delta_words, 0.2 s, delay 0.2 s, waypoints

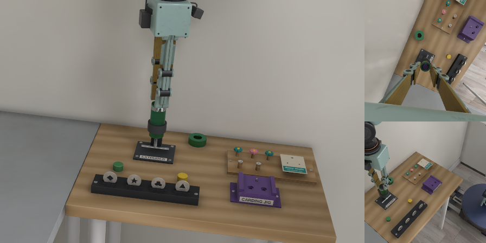R 2 567 1284, 0 100 0, 26 0 -97, 36. Camera 734, 4 44 90, 100 -10 0

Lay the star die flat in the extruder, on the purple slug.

R left 5 up 12 near 32 tipaway 8 ccw 6 tipright 6 open 4
